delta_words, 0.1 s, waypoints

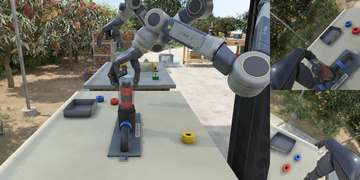R -121 74 1072, 1 100 0, -98 0 19, 96, tips 15 -12 123, 23 106 124, 6 106 125, -10 40 66, -21 39 60. L -34 184 728, 0 100 0, 96 0 -26, 49, tips 17 -13 124, 24 -78 125, 6 -77 125, -10 -41 57, -22 -41 51. Base. Camera 369, 0 27 96, 100 1 0

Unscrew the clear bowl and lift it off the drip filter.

R away 1t500500500i499500500m499500500r500500502l501500500 L right 1 down 1 away 2 ccw 39 close 15t505449480i497527493m500525490r500498499l501500500 B500500500
